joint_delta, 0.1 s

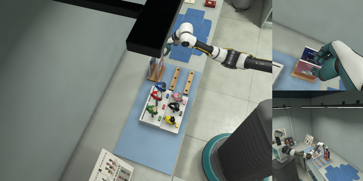R joints 44 42 72 33 -79 23, 576 -559 271, 15 19 -97, 84 -54 2, 19, tips 15 31 124, 21 64 125, 4 65 125, -13 66 122, -28 69 109. Torso joints 450. Base. Camera 767 325 1397, 0 -50 -87, -99 11 -7

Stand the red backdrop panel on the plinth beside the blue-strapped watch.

R500516473547544443505t500497501i500502500m500501500r500500500l500500500
